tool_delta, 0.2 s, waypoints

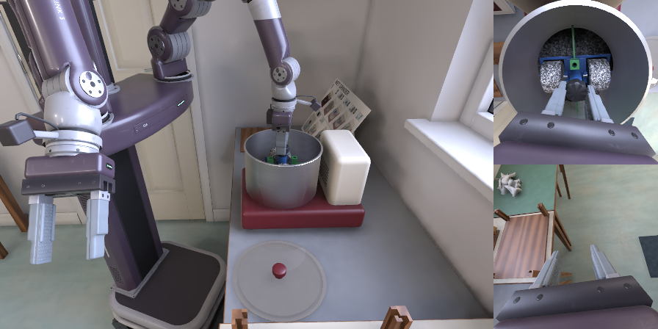R -234 279 242, 7 71 -70, -99 0 -10, 56. L 98 408 742, 1 100 -1, -24 -1 -97, 37. Base. Camera 628, -1 53 85, 100 2 0

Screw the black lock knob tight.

R500500500500500500500 L500498499501499500513 B500500500
